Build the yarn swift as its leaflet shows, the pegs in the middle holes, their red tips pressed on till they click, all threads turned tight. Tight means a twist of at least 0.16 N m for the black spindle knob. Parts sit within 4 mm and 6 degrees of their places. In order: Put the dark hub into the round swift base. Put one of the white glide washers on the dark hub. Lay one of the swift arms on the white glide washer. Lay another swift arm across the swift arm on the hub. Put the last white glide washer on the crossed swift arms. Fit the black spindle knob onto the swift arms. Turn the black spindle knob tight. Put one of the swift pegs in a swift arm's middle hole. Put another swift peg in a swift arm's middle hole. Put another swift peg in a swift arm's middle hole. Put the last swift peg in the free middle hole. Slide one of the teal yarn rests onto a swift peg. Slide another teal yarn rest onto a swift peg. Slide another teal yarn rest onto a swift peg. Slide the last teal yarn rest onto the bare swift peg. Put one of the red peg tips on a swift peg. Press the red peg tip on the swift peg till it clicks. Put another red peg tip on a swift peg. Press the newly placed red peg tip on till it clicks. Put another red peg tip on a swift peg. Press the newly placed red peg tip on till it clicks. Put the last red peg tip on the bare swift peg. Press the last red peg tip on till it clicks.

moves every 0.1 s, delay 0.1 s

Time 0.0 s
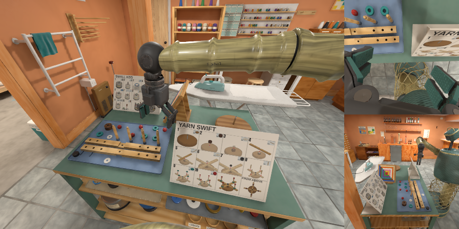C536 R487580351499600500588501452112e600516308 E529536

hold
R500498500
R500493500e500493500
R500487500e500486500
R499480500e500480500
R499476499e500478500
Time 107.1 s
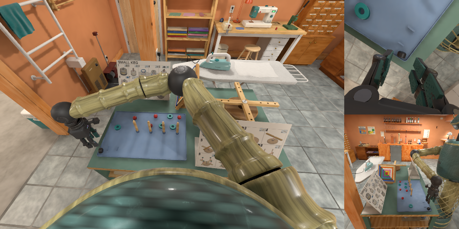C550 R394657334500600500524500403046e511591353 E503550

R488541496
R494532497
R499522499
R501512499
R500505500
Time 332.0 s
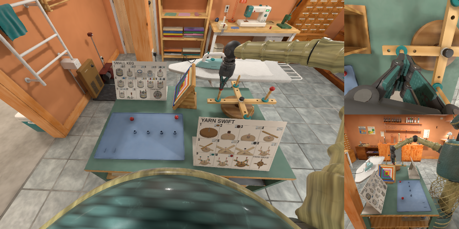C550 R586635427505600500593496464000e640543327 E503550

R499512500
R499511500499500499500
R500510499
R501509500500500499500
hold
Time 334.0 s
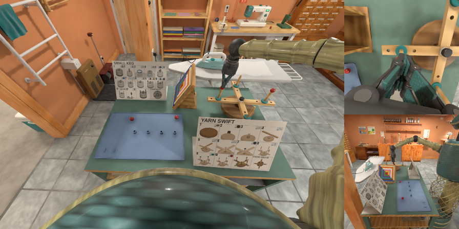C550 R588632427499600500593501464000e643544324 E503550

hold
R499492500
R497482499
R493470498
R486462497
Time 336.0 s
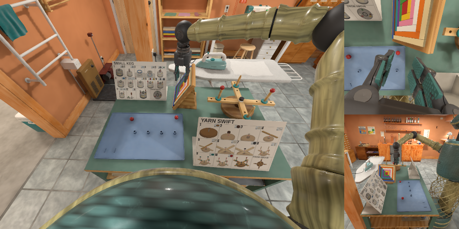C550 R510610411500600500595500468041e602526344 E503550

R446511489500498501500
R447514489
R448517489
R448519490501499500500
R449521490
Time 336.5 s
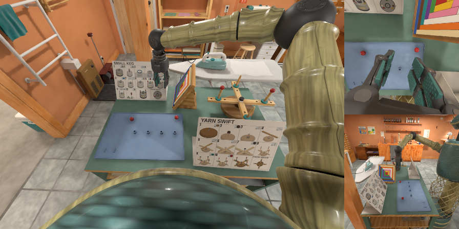C550 R481617406500600500595500470041e581530352 E503550

R450524490500499500500e457511510
R451527490500498501500e457513509
R452529490
R454531490
R455532491500499500500
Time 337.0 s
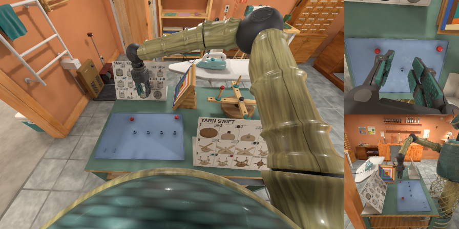C550 R454631401500600500596500472041e558538357 E503550

R457535491
R461539492501499500500
R466543493501499501500
R472546494
R479549495
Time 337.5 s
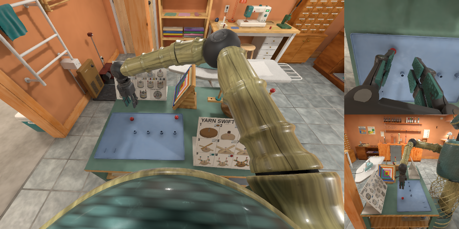C550 R433652397500600500596500474041e537553359 E503550

R487548498e480527500
R494542499e487523500
R499531499
R501520500
R501510500
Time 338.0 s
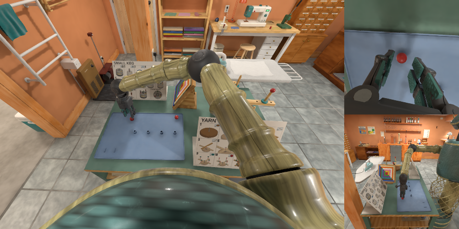C550 R428673395500600500596500474041e531565359 E503550

R500503500
hold
hold
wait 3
R501500500
hold
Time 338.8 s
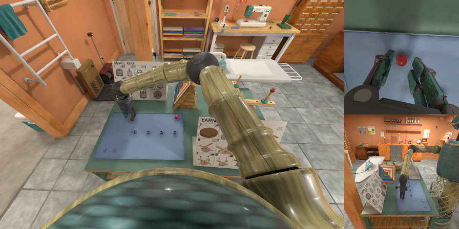C550 R428675396500600500596500474041e531566359 E503550

hold
hold
R500505499
R499511499
R499515499
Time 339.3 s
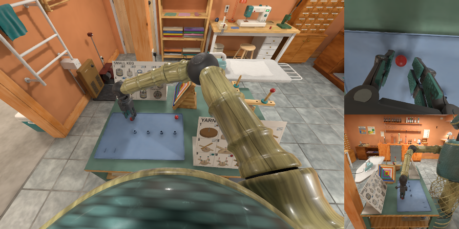C550 R428677396500600500596500474041e530567359 E503550

R500515499
R500513499
R500510500
R500506500
hold
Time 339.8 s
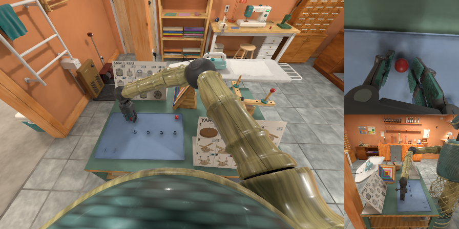C550 R428683395500600500596500473041e529571359 E503550

hold
R500499500500499500460
hold
hold
hold
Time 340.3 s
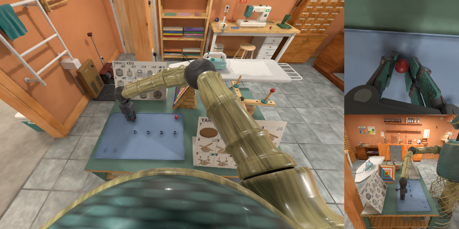C550 R428683395500600500597500474027e529571359 E503550

hold
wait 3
R500492499
R500483500
R502470501
R506461503
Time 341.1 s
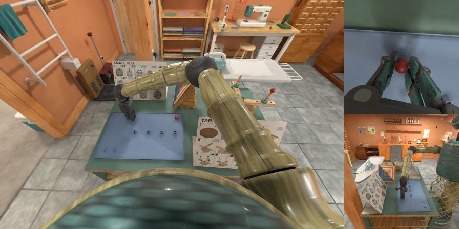C550 R428677395500600500597500474026e531567359 E503550

R514454507500501500500
R522453510500502500500
R531457514499503500500e530468500
R537464517499504499500e532475500
R541470520499504499500e536479499
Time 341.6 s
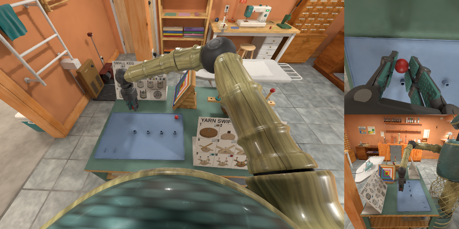C550 R441654401500600500595501470026e545551359 E503550

R544475521500504500500
R546475522500505500500
R546476521500505500500
R545476521499505499500
R545476521499505499500
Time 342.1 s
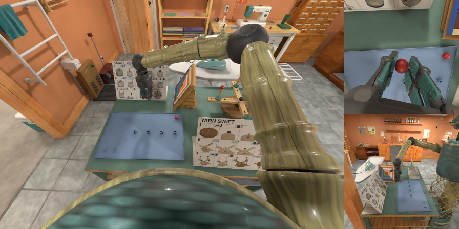C550 R466641413500600500593500462026e565543358 E503550

R545475521500505500500
R545476521500505500500
R545476520500505499500
R545476521500506499500
R544476521500506500500
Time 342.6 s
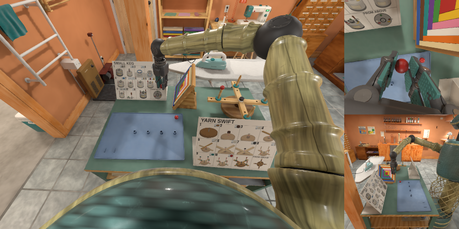C550 R490627424500600500588500453026e583537354 E503550

R545476521500506500500
R545476521500505500500e522489491
R545475521500506499500
R544476520500506499500
R546479520500506499500
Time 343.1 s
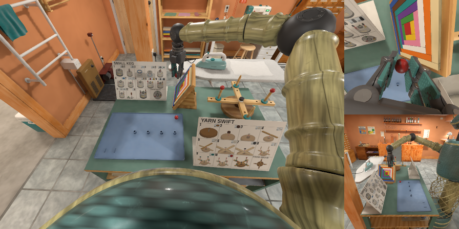C550 R515615435500600500583500444026e595533349 E503550

R548480520500506500500
R549481519500506500500
R549483519500505500500
R549485518500505499500
R551487517500506499500
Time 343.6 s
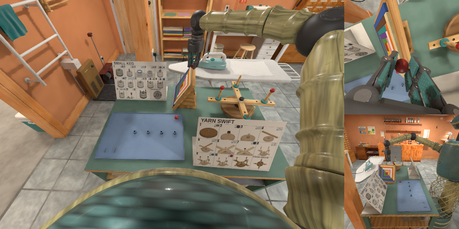C550 R541605445499600500577500436026e606532345 E503550

R552488516501506500500
R552490515501505500500
R552492515500505499500
R552495514500506499500
R552497513500506499500
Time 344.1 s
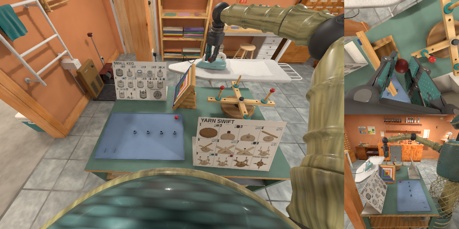C550 R569600453499600500569500428026e614535342 E503550

R553498512500505500500
R554499511500505500500
R554502511501505499500
R554504510501505499500
R553505508500504499500
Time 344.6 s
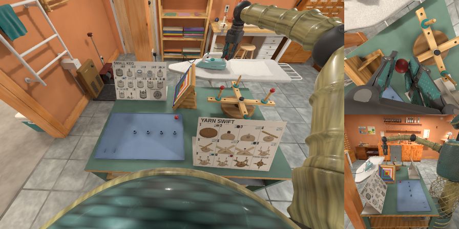C550 R599601459499600500562501422026e619540341 E503550

R552507507500504499500
R551513507500504500500
R548520507500504500500
R541530506501503499500
R532539505501502499500
